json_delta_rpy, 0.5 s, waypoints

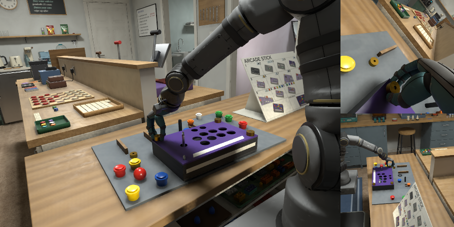R 502 104 77, -2 0 -100, 98 18 -2, 18, tips 11 24 104, 20 55 104, 6 56 105. Base. Camera -64 377 358, 83 -47 -31, -51 -86 -6

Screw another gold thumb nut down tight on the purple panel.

{"arm": {"position": {"x": 1.6, "y": -0.2, "z": 2.9}, "rotation": {"roll": 0.3, "pitch": -0.9, "yaw": -54.2}, "grip": 0.05, "thumb": {"thumb_x": 4.1, "thumb_y": 9.9, "thumb_z": -2.0}, "index": {"index_x": -0.6, "index_y": -3.3, "index_z": -0.8}, "middle": {"middle_x": -1.0, "middle_y": -5.1, "middle_z": -1.0}}, "base": {"forward": 0.4, "left": 0.4, "turn_left": 0.0}}
